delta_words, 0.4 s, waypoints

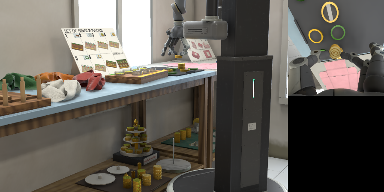R 208 178 2498, -1 100 1, -64 -1 77, 30, tips 0 -31 158, 30 106 170, 0 23 160, -30 110 168. Base. Camera 277, 0 17 99, 100 1 0

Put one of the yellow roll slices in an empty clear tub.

R left 33 up 1 near 65 tipnear 1 cw 30 close 15t500503499i500499501m500496499r500495503 B500500500
